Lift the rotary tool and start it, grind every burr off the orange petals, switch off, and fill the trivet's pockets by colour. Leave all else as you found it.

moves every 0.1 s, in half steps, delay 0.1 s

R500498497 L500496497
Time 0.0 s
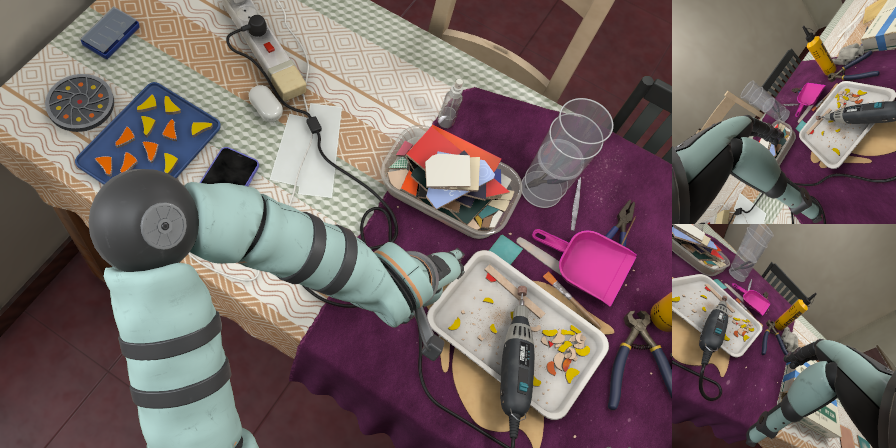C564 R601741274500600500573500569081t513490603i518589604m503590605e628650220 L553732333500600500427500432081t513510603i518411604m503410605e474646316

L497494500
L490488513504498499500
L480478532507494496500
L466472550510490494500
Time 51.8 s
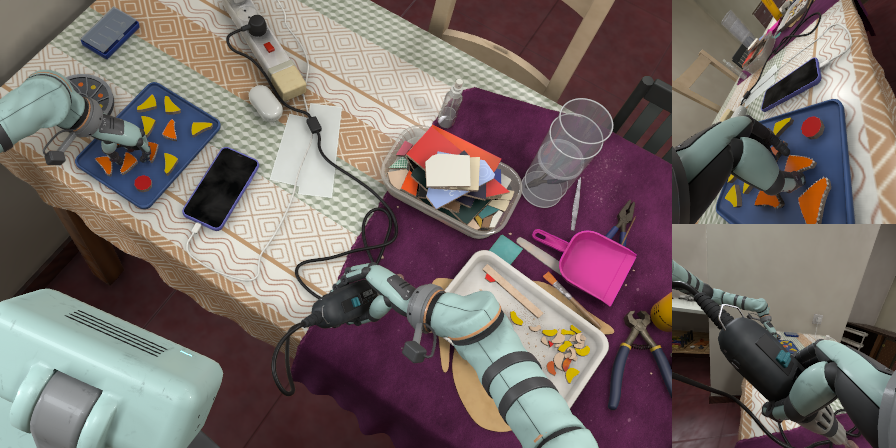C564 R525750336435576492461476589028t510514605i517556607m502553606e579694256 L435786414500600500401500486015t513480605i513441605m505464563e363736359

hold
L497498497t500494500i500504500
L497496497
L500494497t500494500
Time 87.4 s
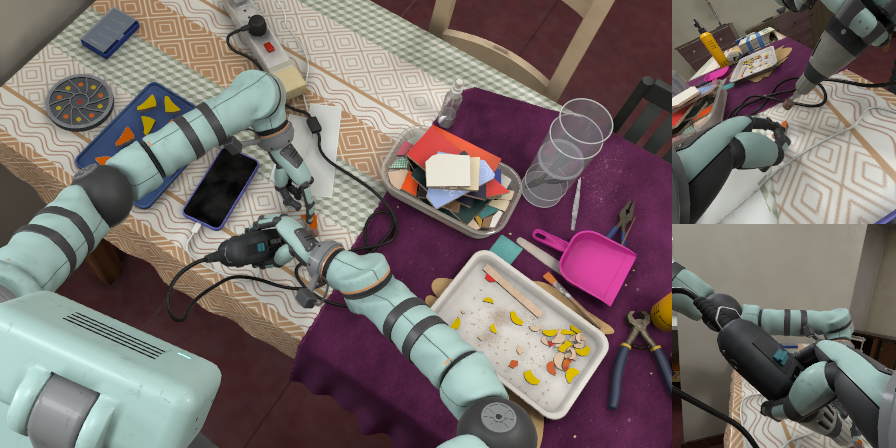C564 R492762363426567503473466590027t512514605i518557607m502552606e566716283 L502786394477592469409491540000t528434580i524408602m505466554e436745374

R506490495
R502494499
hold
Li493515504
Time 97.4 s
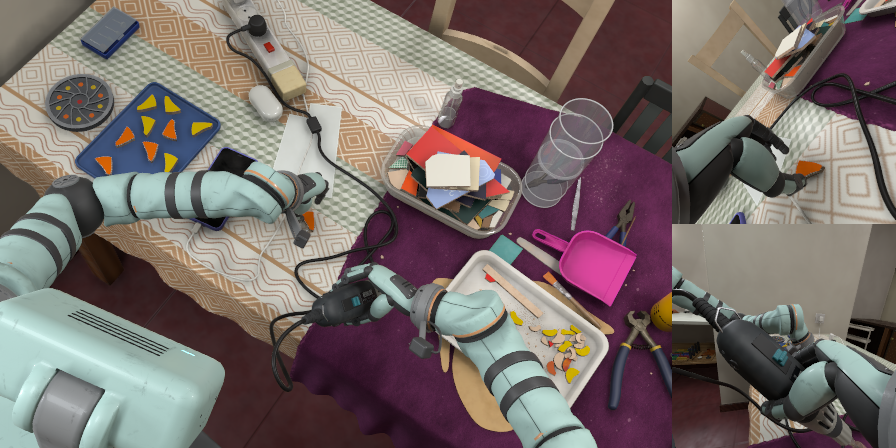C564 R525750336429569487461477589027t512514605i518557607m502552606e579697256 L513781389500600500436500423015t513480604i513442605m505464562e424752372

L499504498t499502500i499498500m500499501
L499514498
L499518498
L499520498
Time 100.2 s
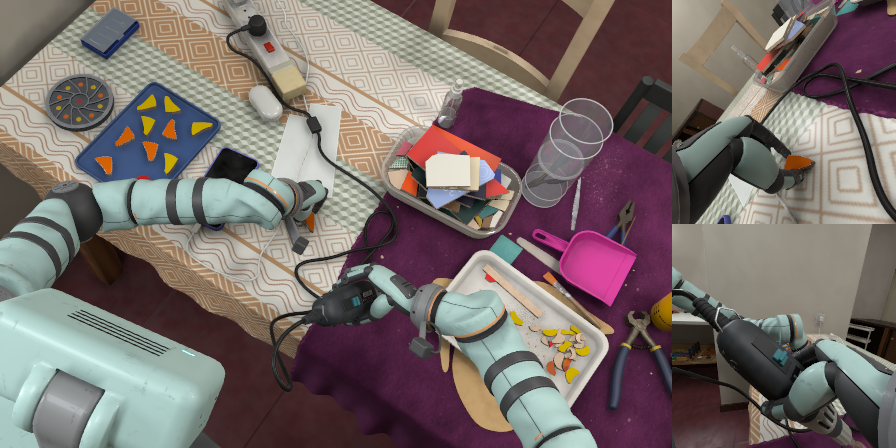C564 R525750336429569487461477589027t512514605i518557607m502552606e579697256 L514787389500600500431500428010t513477604i513445605m505463558e422753372

L501494492500550500500
L501496492500554500500
L501496492499552498500
L501496492499548498500
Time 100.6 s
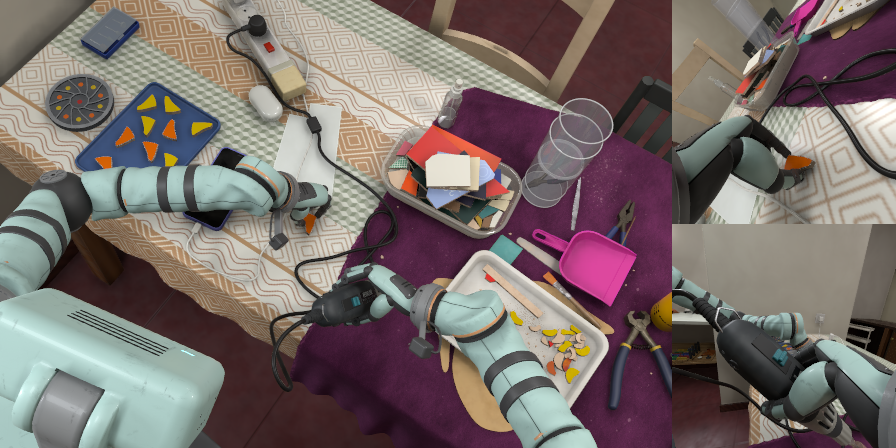C564 R525750336429569487462477589027t512514605i518557607m502552606e579697256 L514787388500600500411500455010t513477604i513445605m505463558e419750374

L500498494500534500500
L499500496500518500500
L497498497500508500500
hold
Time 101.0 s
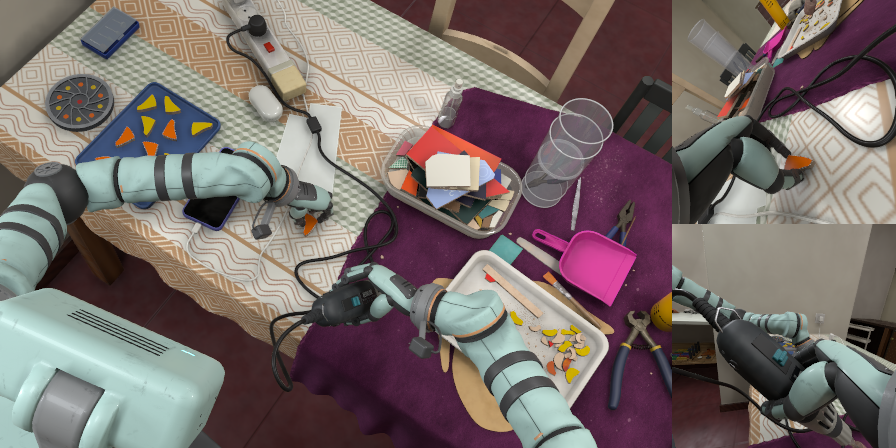C564 R525750336429569487462477589027t512514605i518557607m502552606e579697256 L514787387500600500402500479010t513477604i513445605m505463558e418748375

hold
Lt500497499i501503499
Lt500499500i500501500
Lt500501500i500499500
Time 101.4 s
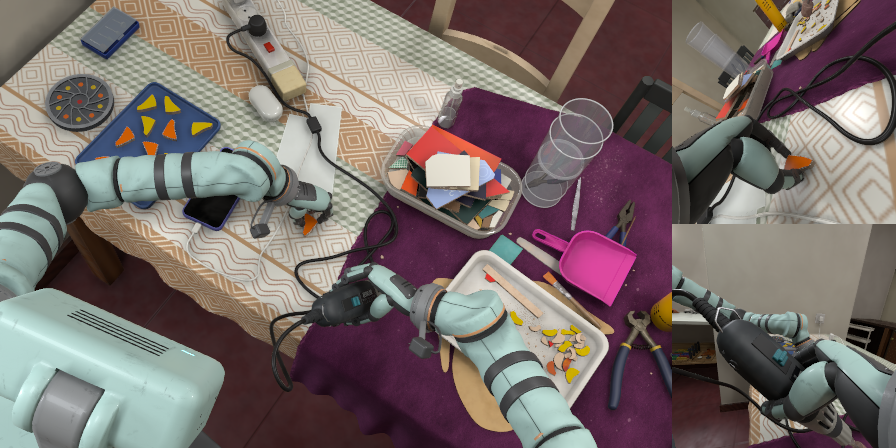C564 R525750336429569487461477589027t512514605i518557607m502552606e579697256 L514787387500600500402500480010t513477604i513445605m505463558e418748375

Lt500501500i500499500
Lt500502500i500498500
Lt500503500i500497500
Lt500504500i500496500
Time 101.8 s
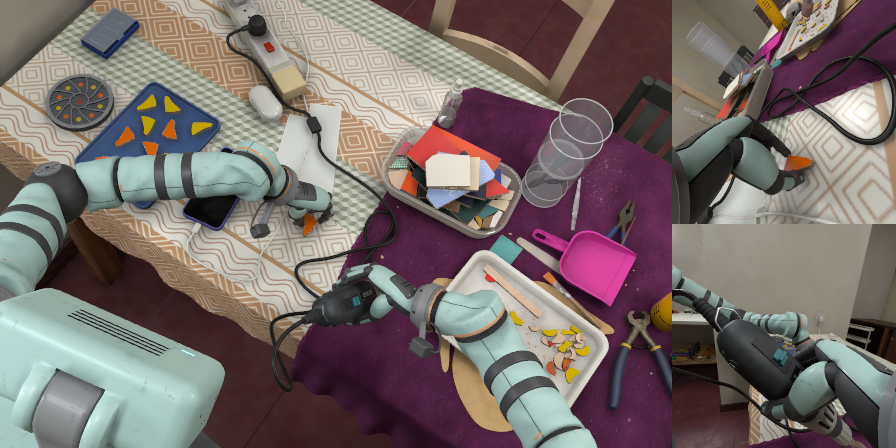C564 R525750336429569487461477589027t512514605i518557607m502552606e579697256 L514787387500600500402500480013t513479604i513443605m505463558e418748375

Lm500500502
Li500498500
Lm500500504
hold
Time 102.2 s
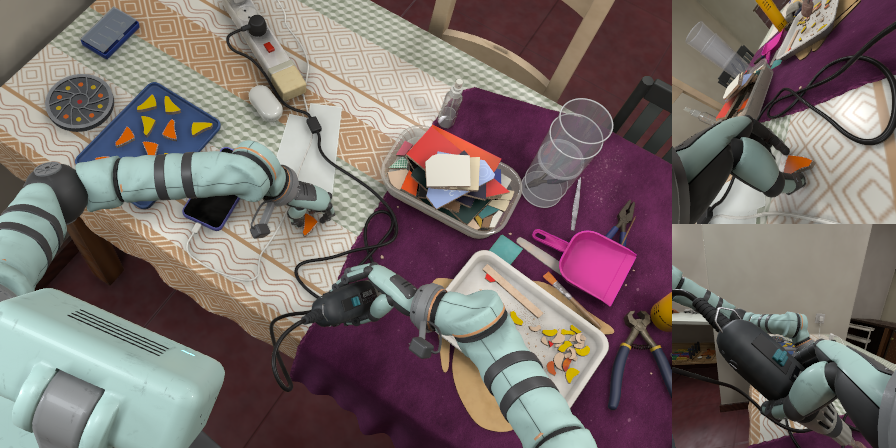C564 R525750336429569487461477589027t512514605i518557607m502552606e579697256 L514787387500600500402500480018t513482604i513440605m505463559e418748375

hold
Lm500500501
hold
hold
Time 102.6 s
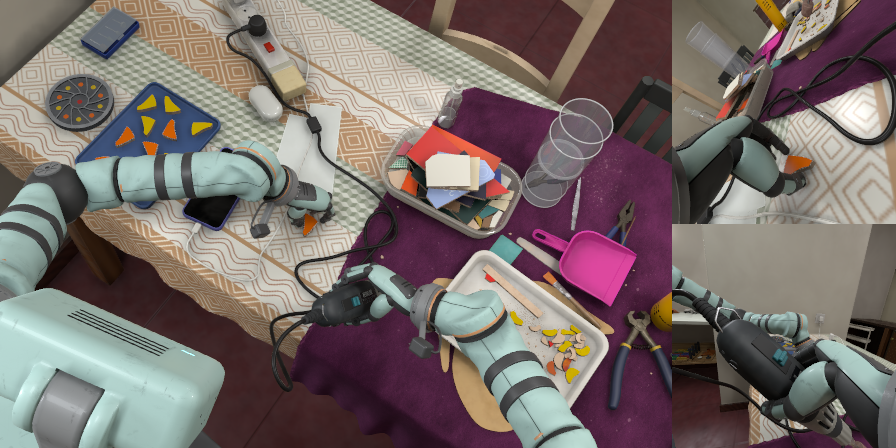C564 R525750336429569487461477589027t512514605i518557607m502552606e579697256 L514787387500600500402500480018t513482604i513439605m505463562e418748375

L499488498
L499478498
L499472498
L499474496
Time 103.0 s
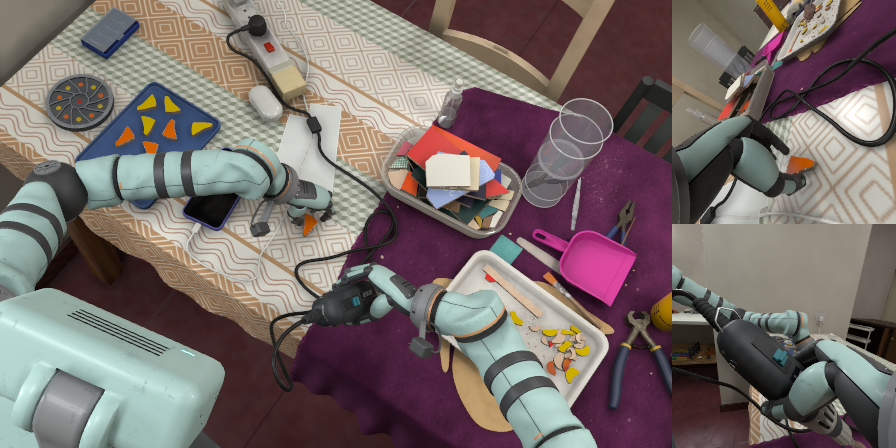C564 R525750336429569487461477589027t512514605i518557607m502552606e579697256 L514785387500600500402500480018t513482604i513439605m505463562e418747376

L499484496
L499492498
hold
hold
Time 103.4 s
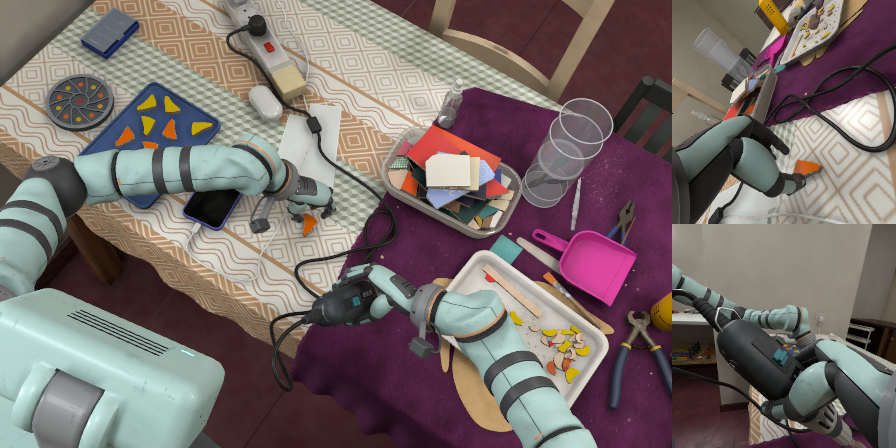C564 R525750336429569487461477589027t512514605i518557607m502552606e579697256 L514782386500600500402500480018t513482604i513439605m505463562e418746376

Li500499500
Lt513496500i500490500m500501504
Lt534478494i500471497m499492526
Lt543461481i505456487m498457543
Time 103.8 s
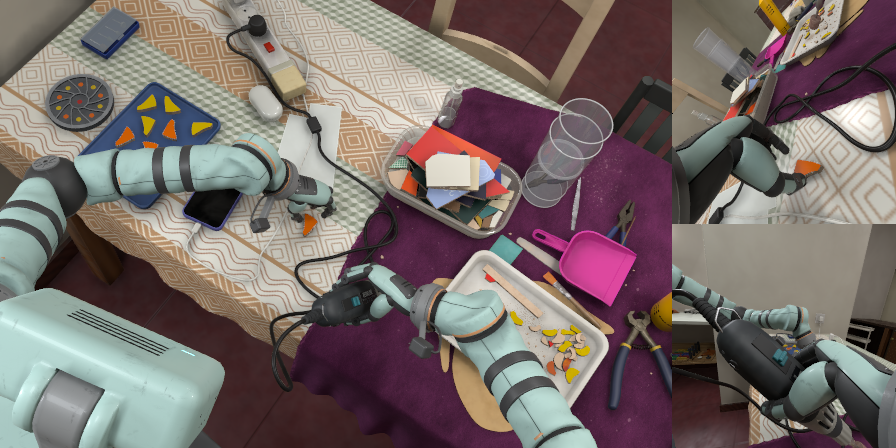C564 R525750336429569487461477589027t512514605i518557607m502552606e579697256 L514782387500600500402500480019t520480605i513433606m505464565e418746376

Lt530448467i507454477m498419526
Lt502448462i507470481m500420499
Lt490466474i506486489
Lt492485488
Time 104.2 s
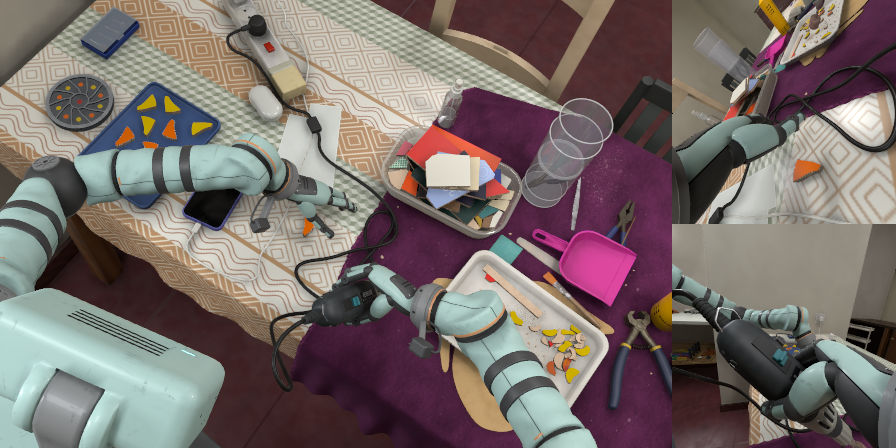C564 R525750336429569487461477589027t512514605i518557607m502552606e579697256 L514782387500600500402500480029t560430575i519386587m503392602e418746376

Lt496497499i502503503m500500499
Lt496506508i502509508m500541516
Lt489512514i502520515m500581499
Lt482516513i502517512m501580464
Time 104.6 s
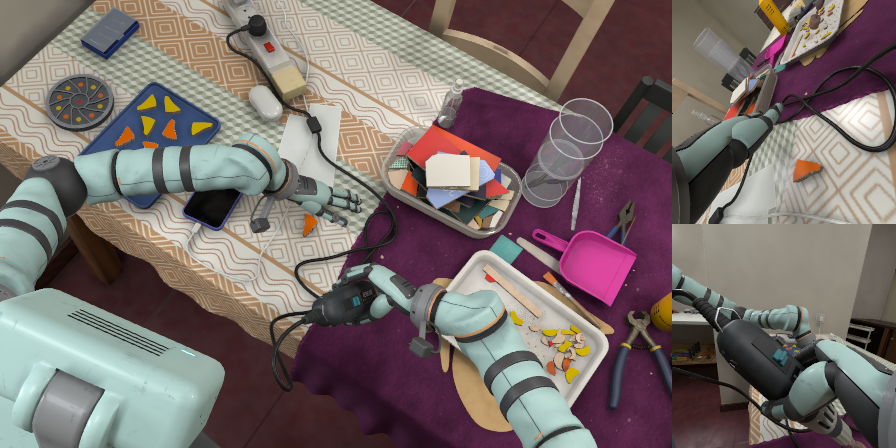C564 R525750336429569487461477589027t512514605i518557607m502552606e579697256 L514782387500600500402500480011t548418569i523388590m504400604e418746376

Lt483514510i501516509m501548451
Lt487506502m501513467
Lt494503500
Lt499502500m500500494
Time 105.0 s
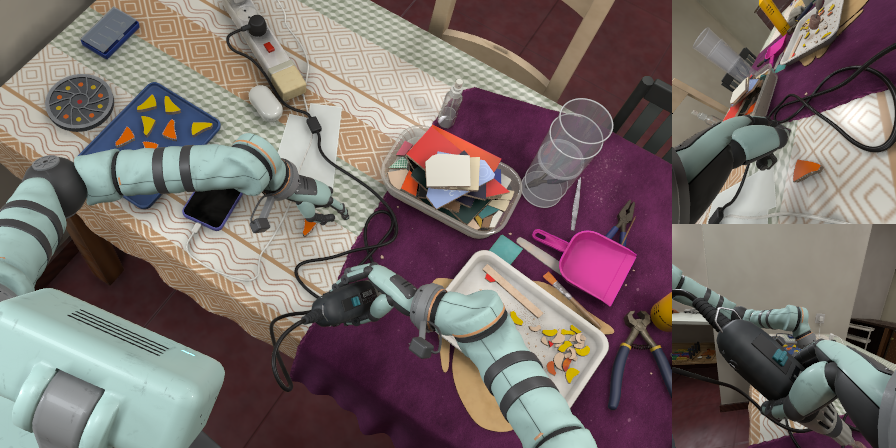C564 R525750336429569487461477589027t512514605i518557607m502552606e579697256 L514782387500600500402500480000t530432580i525406601m505467560e418746376

Lt500502500
L494498502497506503500
L487496506491514505500
L479496512484526509500m500500499
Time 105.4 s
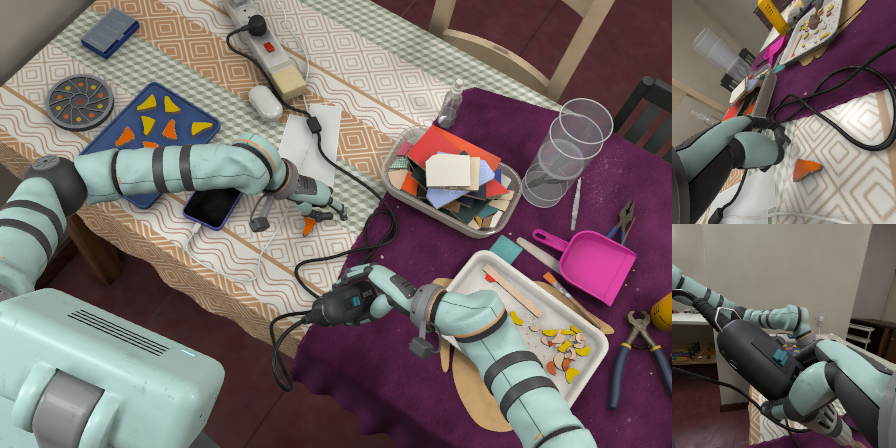C564 R525750336429569487461477589027t512514605i518557607m502552606e579697256 L514782387499600499402499482000t528434579i525407601m505466555e418745377

L474496519478536511500
L471494522473540512500
L468494522472542513500
L470494520473542512500
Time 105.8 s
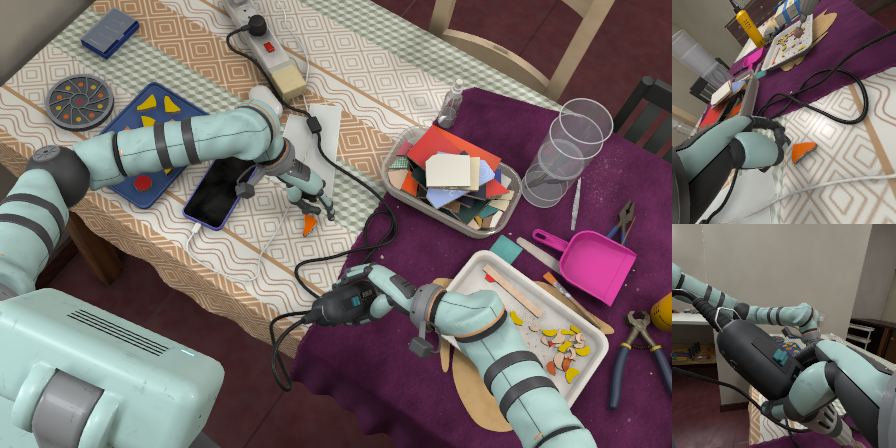C564 R525750336429569487462477589027t512514605i518557607m502552606e579697256 L508782391487598483401489511000t528434579i525407601m505466554e423740379

L473494518475540511500
L479494512481530508500
L487494506490520506500
L491496502495510504500
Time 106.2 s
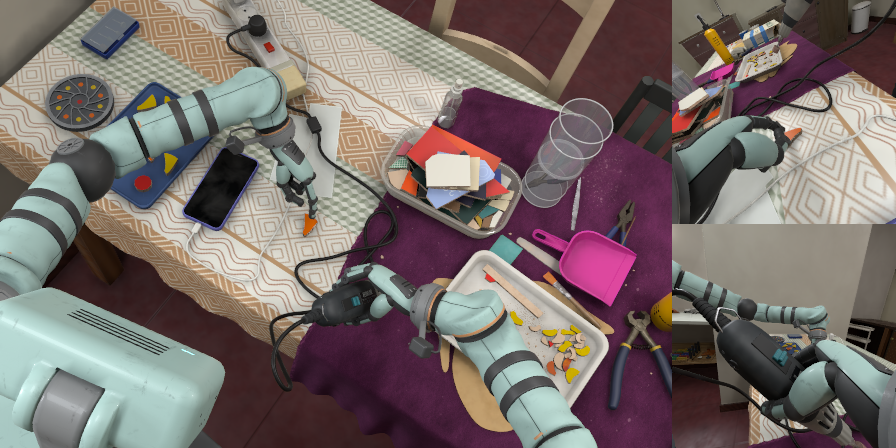C564 R525750336429569487462477589027t512514605i518557607m502552606e579697256 L503782395476593472408487537000t528434579i525407601m505467554e431737379

hold
L497496497
hold
hold
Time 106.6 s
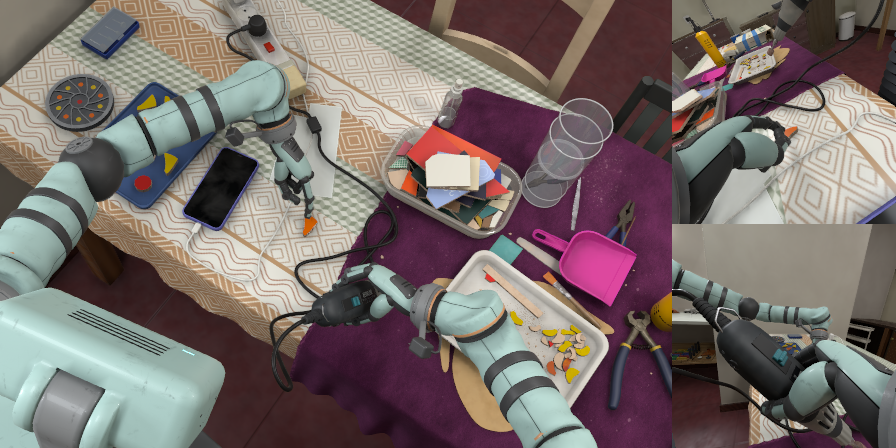C564 R525750336429569487461477589027t512514605i518557607m502552606e579697256 L502781395473592471410486541000t528434579i525407601m505467554e433736379

hold
hold
hold
R487498506502504499500 L499506496
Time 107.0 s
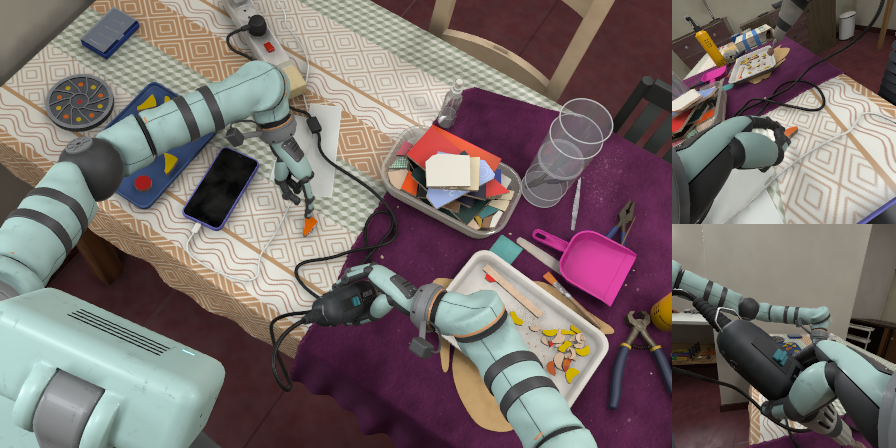C564 R525750336429569487462477589027t512514605i518557607m502552606e579697256 L502782395473592471410486541000t528434579i525407601m505467554e433736379

R473502518503510500500 L499514496
R453506534505516503500 L497518497
R435510547507524505500 L497518497
R425514553508528504500 L499516496
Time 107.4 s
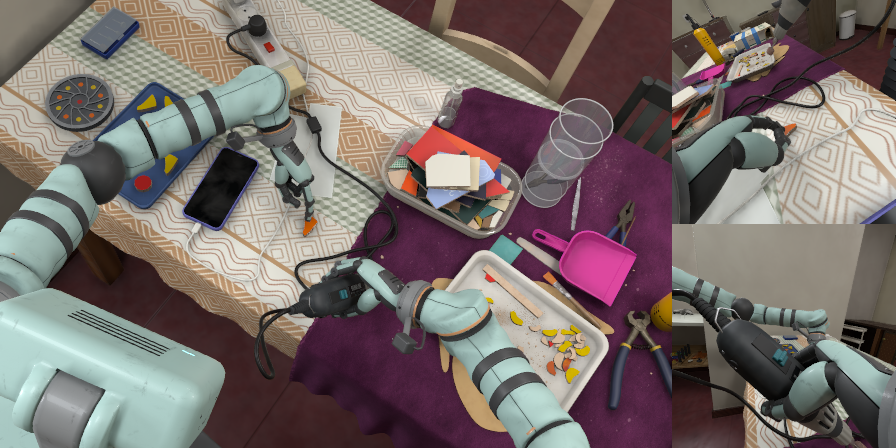C564 R519751341427568493468475591027t512514605i518557607m502552606e579700259 L502785395473592471410486541000t528434579i525407601m505467554e433737378

R422514556508530504500 L497514497i499501501
R423516558508528504500 L496514498i497501501
R429518555508526504500 L496516498i497503502
R439520549507522505500
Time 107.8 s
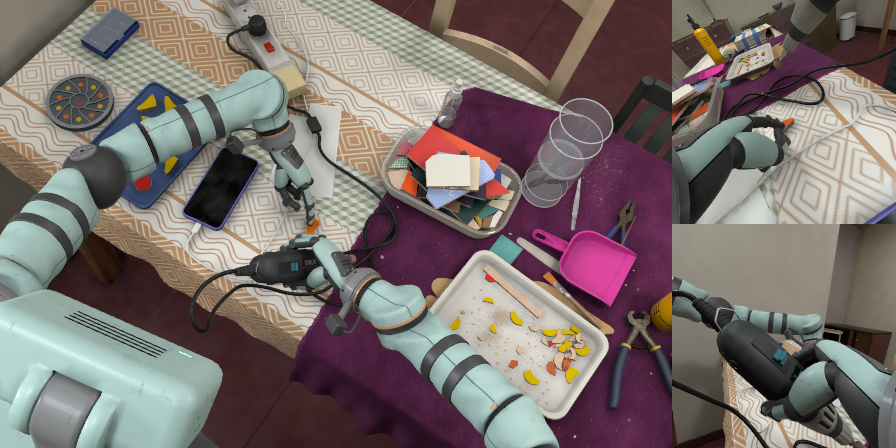C564 R503755354426566512488469594027t512514605i518557607m502552606e575710269 L502787395474592470410488541000t528434579i528402599m505467554e434738377

R454522542505516503500 L499512496i495506503
R466524534 Li494507503
R475524526 Li493508504
R484518519 Li492508504
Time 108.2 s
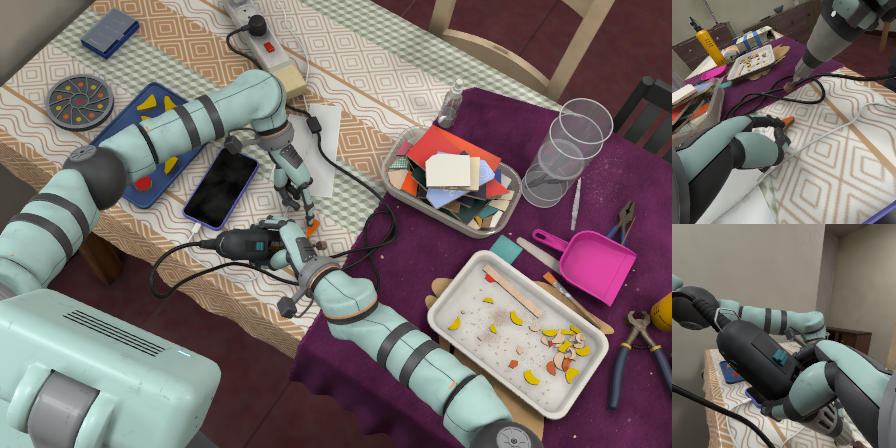C564 R491762365426564522499466594027t512514605i518557607m502552606e567723279 L502787395476592469409490541000t528434579i530402599m505467554e434739377

R491508511 Li491510504
R497500503
Li490511504
R502496499 Li490513505
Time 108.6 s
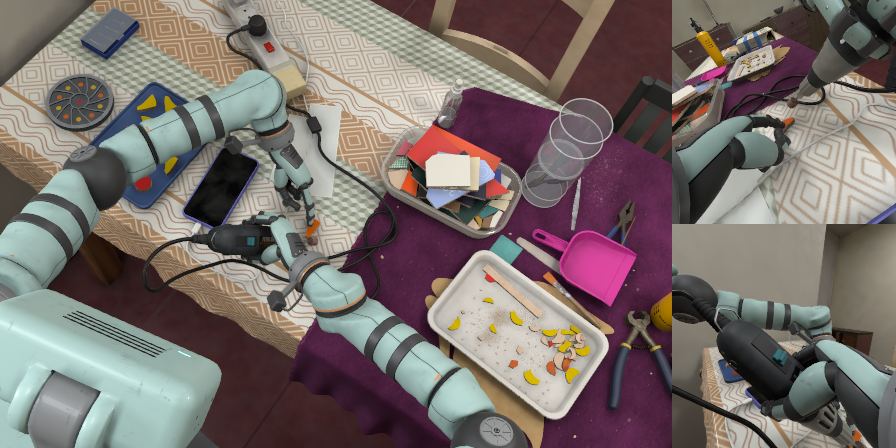C564 R489765367426564523499465594027t512514605i518557607m502552606e566725281 L502787395476592469409490541000t528434579i529403599m505467554e434739377

Li490513505
Li490514505
L496512498i489513504
R503494500
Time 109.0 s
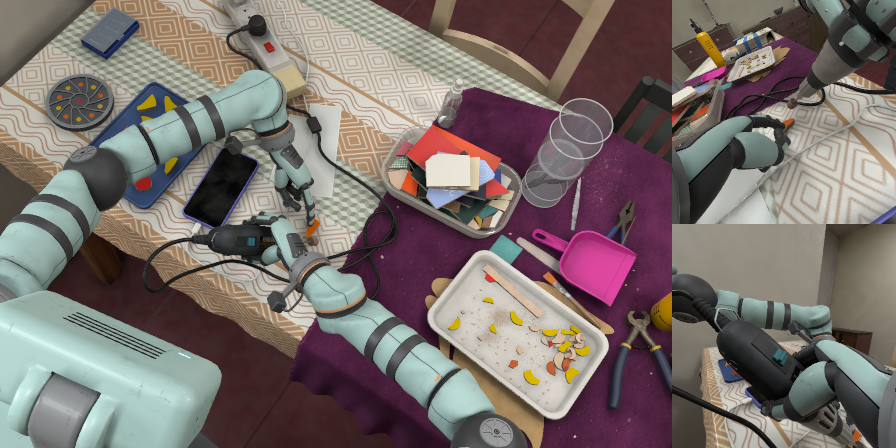C564 R489765367426564523499465594027t512514605i518557607m502552606e566725281 L502787394476592469409490541000t528434579i528404600m505467554e435739377

Li489514505
R503496500 Li488514505
hold
Li488516505
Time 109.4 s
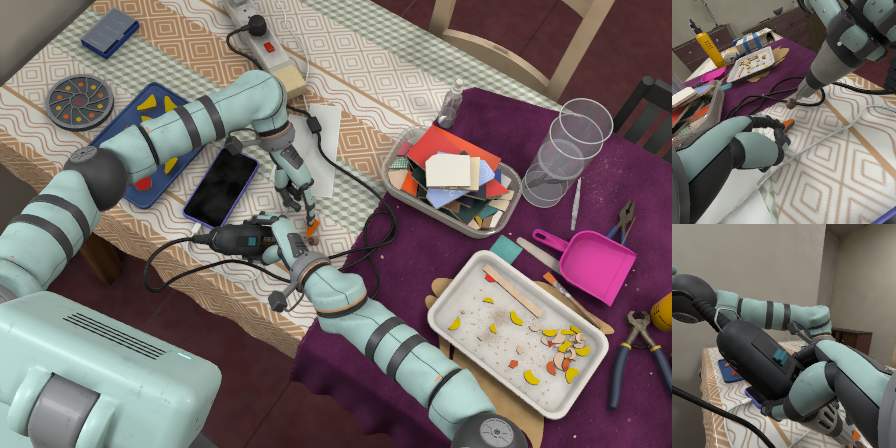C564 R489765367426564523499465594027t512514605i518557607m502552606e566725281 L502787394476592469410490542000t528434579i527404600m505467554e435739377

Li488517505
Li488518505
Li488519505
R501502502498496501500 Li487519505
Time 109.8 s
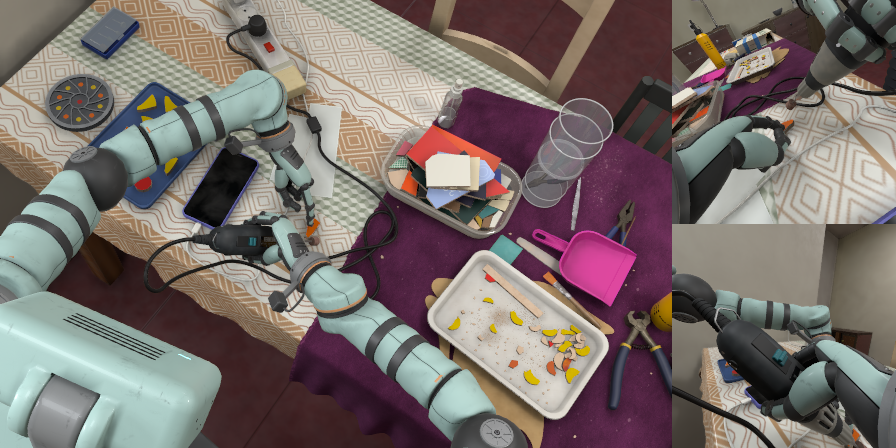C564 R490765367426564523499465594027t512514605i518557607m502552606e566725281 L502787394476592469410491542000t528434579i526404601m505467554e435739377

R501508504498492501500 Li487520505
R500510506500492500500
R498508504500494500500
R498504504 Li490520504
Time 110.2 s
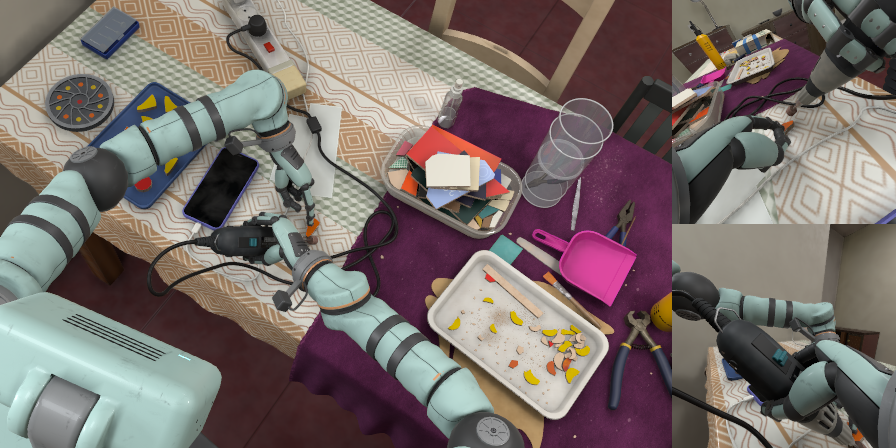C564 R489767367425563519495465594027t512514605i518557607m502552606e565726282 L503786394477592469410491542000t528434579i524406601m505467554e435739377

R498500504
R497498503
Li492519504
R498496501
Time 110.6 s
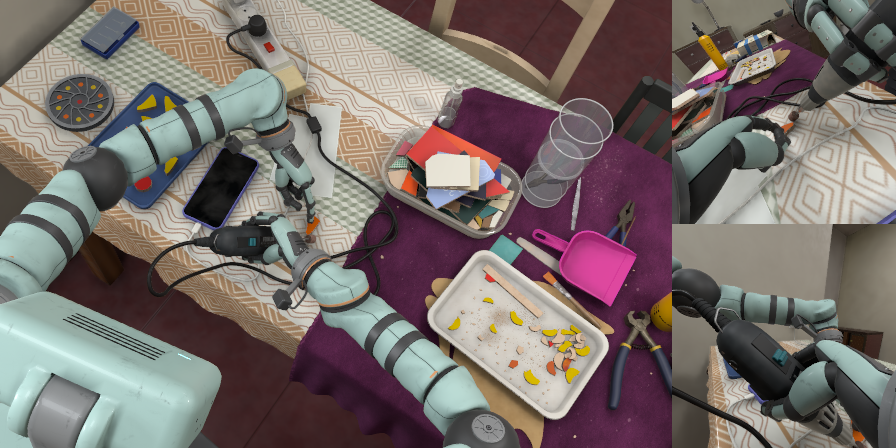C564 R489768368425563519494465594027t512514605i518557607m502552606e564727282 L503786394477592469409492542000t528434579i522408602m505467554e435739377

hold
Li493519503
hold
hold
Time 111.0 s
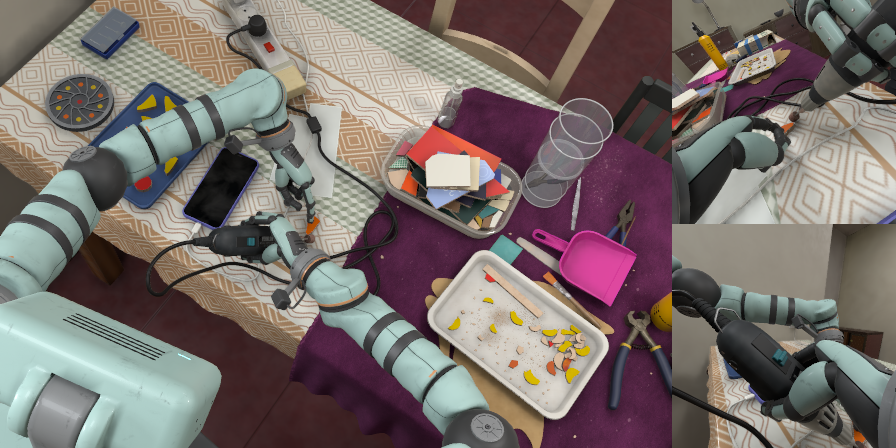C564 R488768368425563519494465594027t512514605i518557607m502552606e564727283 L503786394477592469409492542000t528434579i522407602m505467554e435739377

R501496502 Li494519504
R501496504500502500500 Li494520504
hold
R498496504 Li494520504
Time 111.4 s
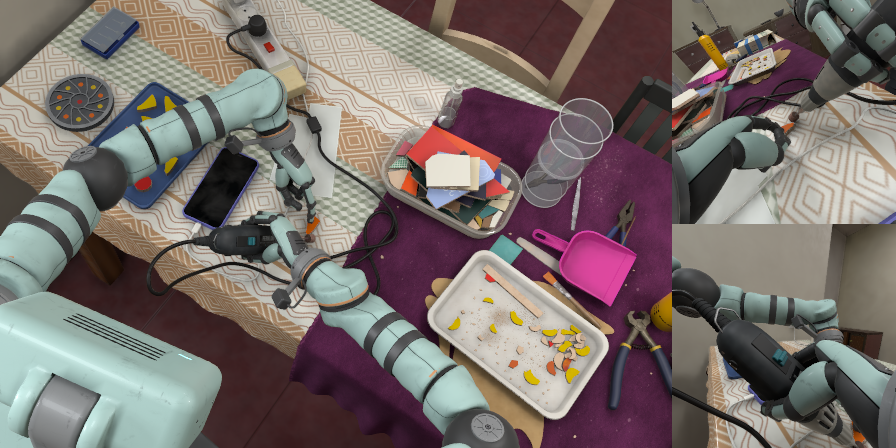C564 R489768369425563519495465594027t512514605i518557607m502552606e564728283 L503786394477592469409491541000t528434579i522408602m505467554e435739377

R498496504500502500500 Li494520504
R501496504 Li495520504
R501496504
Li495519504
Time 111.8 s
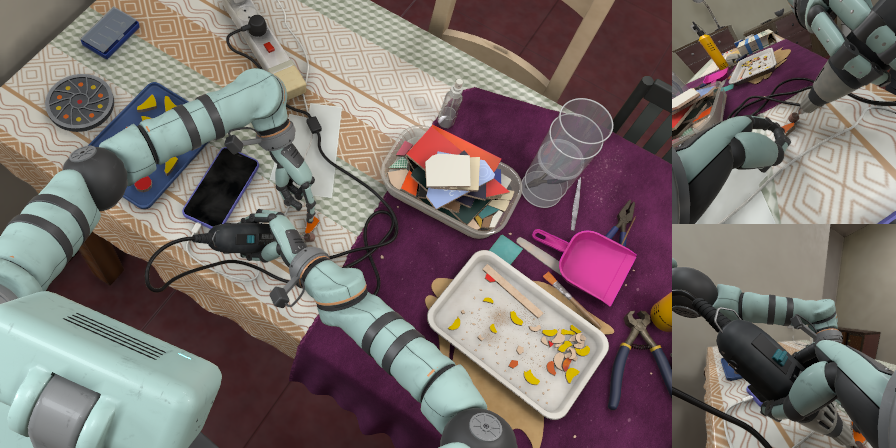C564 R488768370425563520496465594027t512514605i517557607m502552606e563728283 L503786394477592469409491541000t528434579i523408602m505467554e435739377

R500496500500502500500
R499496498
R499498498
R499498498
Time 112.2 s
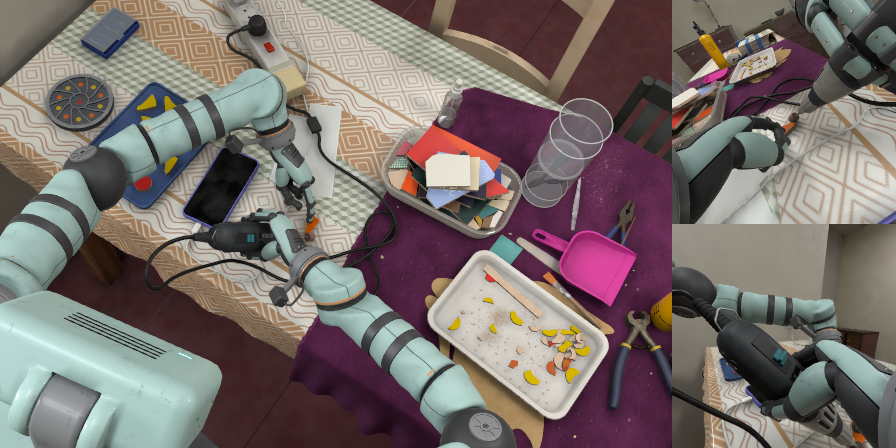C564 R488768370425562521497465594027t512514605i517557607m502552606e563729283 L503786395477592469409491541000t528434579i523409602m505467554e434739377

R499496498 Li495518504
R497496500
R497496500 Li495517504
R499496498
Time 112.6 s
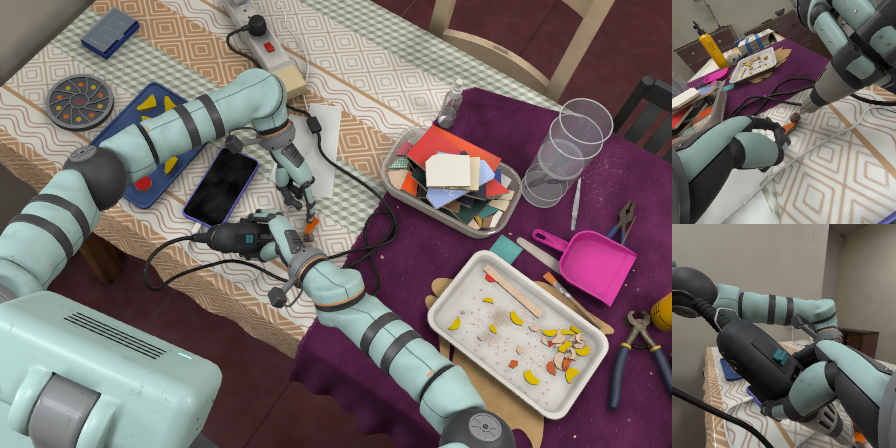C564 R488768370425562521497465594027t512514605i517557607m502552606e563729283 L503786395477592469409491541000t528434579i524409602m505467554e434739377

hold
L492518496506502510500i494516504
hold
Li494515504
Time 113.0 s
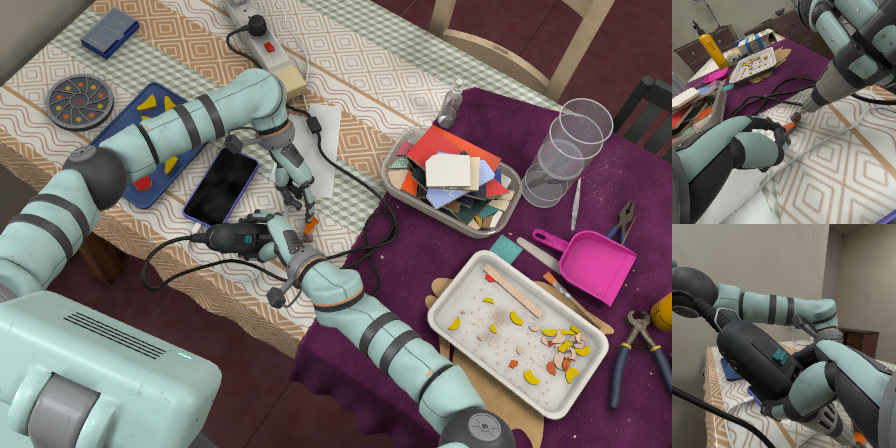C564 R488768369425562521497465594027t512514605i517557607m502552606e563729283 L503786395477592469409491541000t528434579i524409603m505467554e434739377

hold
hold
hold
Li493515503
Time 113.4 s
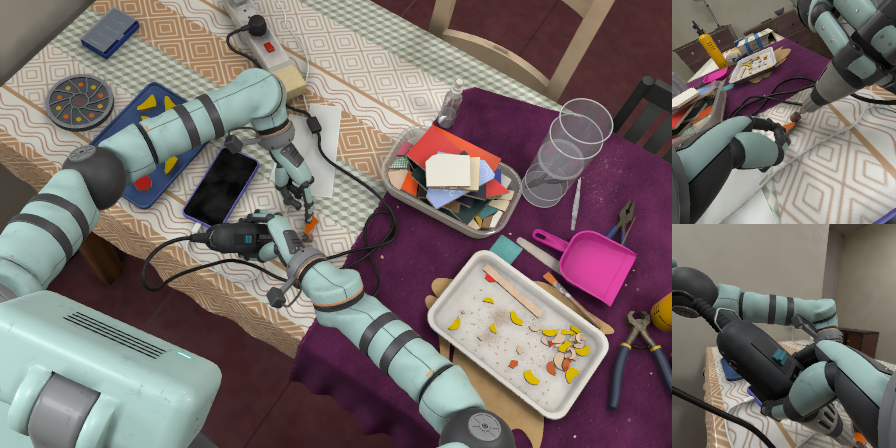C564 R487768369425563521497465594027t512514605i517557607m502552606e563729283 L503786395477592469409491541000t528434579i525409603m505467554e434739377

hold
hold
hold
Li494514503
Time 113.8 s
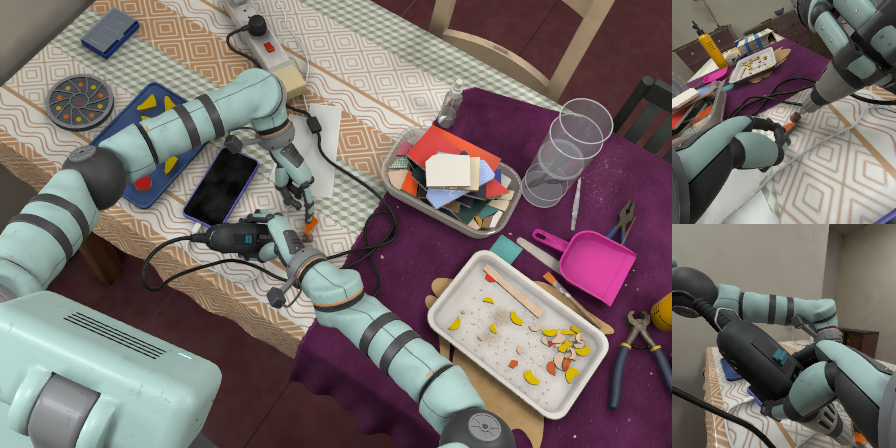C564 R488768369425563521497465594027t512514605i517557607m502552606e563729283 L503786395477592469409491541000t528434579i524409603m505467554e434739377

L493520498
Li494513503
hold
Li493513503
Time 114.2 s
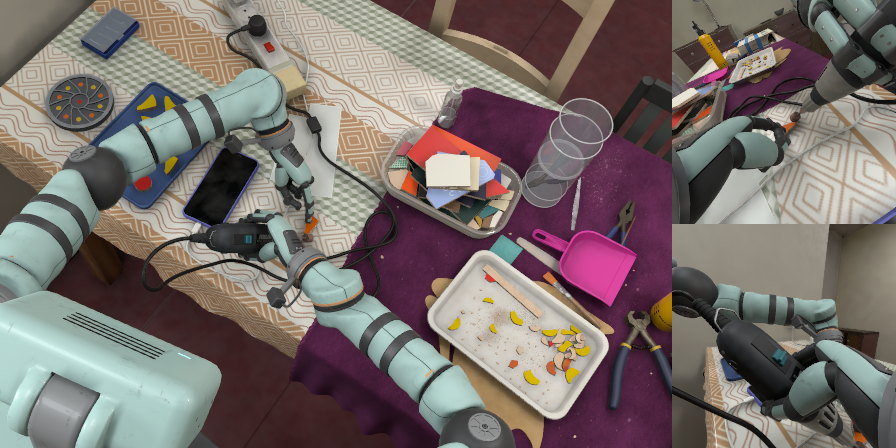C564 R487768369425563521497465594027t512514605i517557607m502552606e563729283 L503786395477592469409491541000t528434579i524409603m505467554e434739377

R503496500
Li493513502
hold
Li493513503
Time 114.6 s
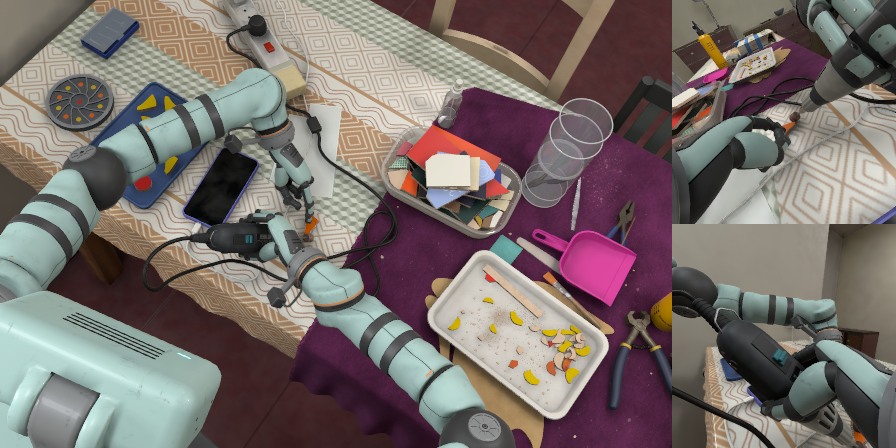C564 R488768369425563521497465594027t512514605i517557607m502552606e563729283 L502786395477592469409491541000t528434579i524409602m505467554e434739377

Li493514503
R501496502
L495518497
R503496500
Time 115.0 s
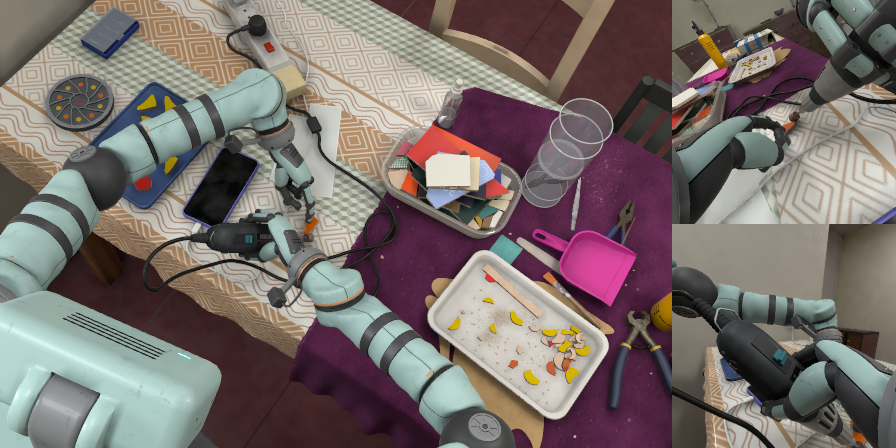C564 R488768370425563521497465594027t512514605i517557607m502552606e563729283 L503786395477592469409491541000t528434579i524409602m505467554e434739377

Li493514504
hold
R501496502
Li492513503
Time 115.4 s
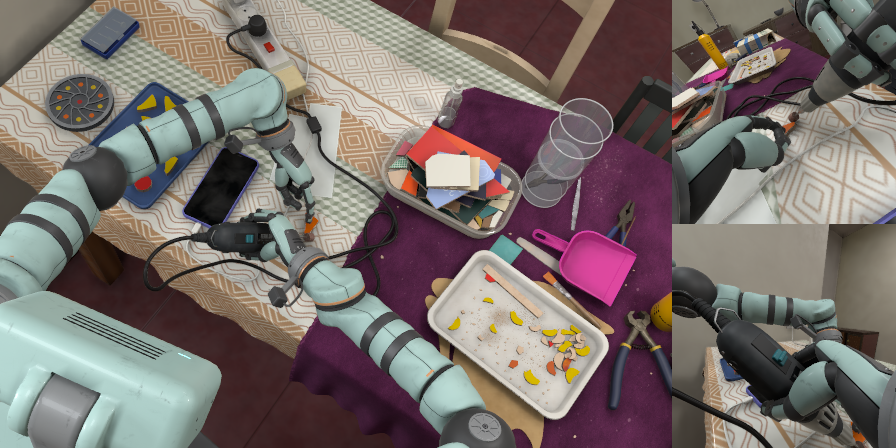C564 R488768370425563521497465594027t512514605i517557607m502552606e563728283 L503786395477592469409491541000t528434579i524409602m505467554e435739377

R503496500 Li492512503
hold
R503496500
Li493511503
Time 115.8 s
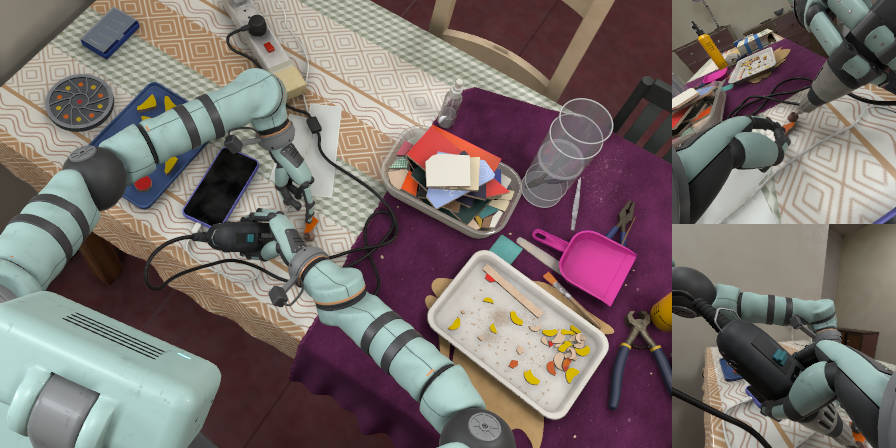C564 R488768370425563521497465594027t512514605i517557607m502552606e563728283 L503786395477592469409491541000t528434579i524409602m505467554e435739377

R501496502
hold
R503496500
R503496500
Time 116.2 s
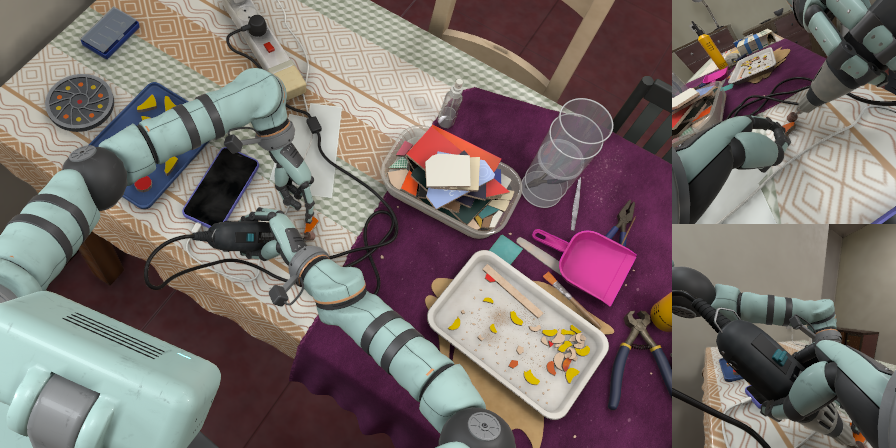C564 R488768370425563521497465594027t512514605i517557607m502552606e563728283 L502786395477592469409491541000t528434579i524408602m505467554e435739377

hold
hold
R503496500499498498500 Li492511503
R504496499499496498500
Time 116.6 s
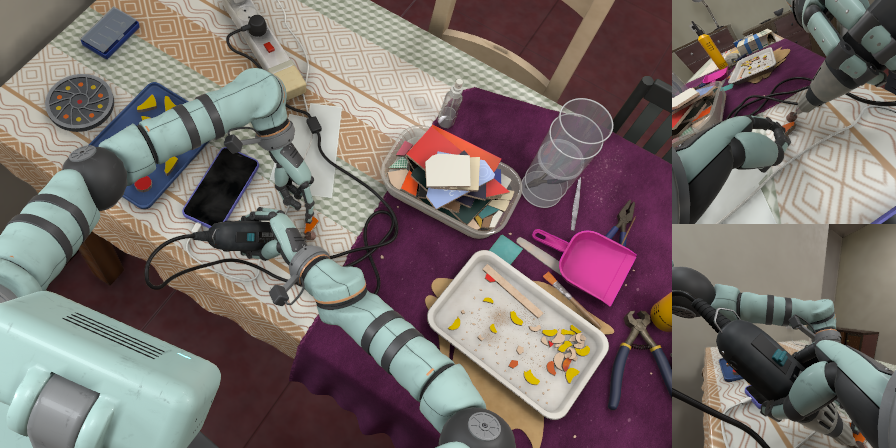C564 R488768370425563521497465594027t512514605i517557607m502552606e563728283 L502786395477592469409491541000t528434579i524408602m505467554e435739377

R503498497500496500500
R505498496500496500500
R505498496500494500500
R505496496500494500500 Li492511503
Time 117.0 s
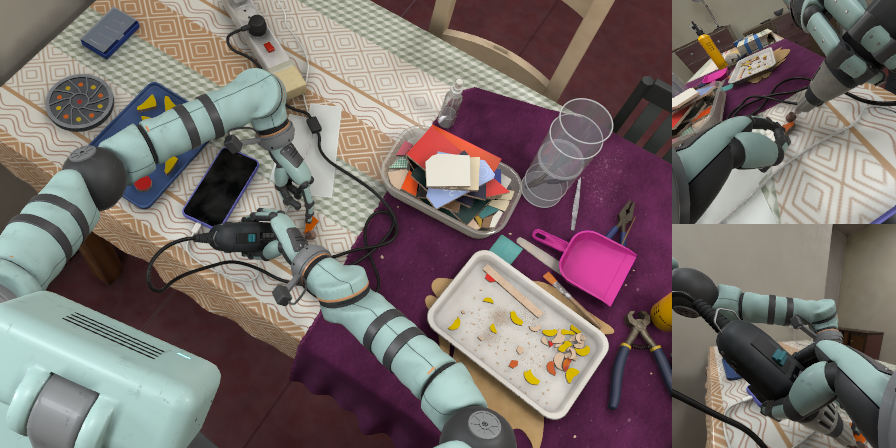C564 R489768370424563518494465594027t512514605i517557607m502552606e563727283 L502786395477592469409491542000t528434579i524408602m505467554e435739377

R502496496
R503498497500496500500 Li492510503
R503498497
R503496497500496500500
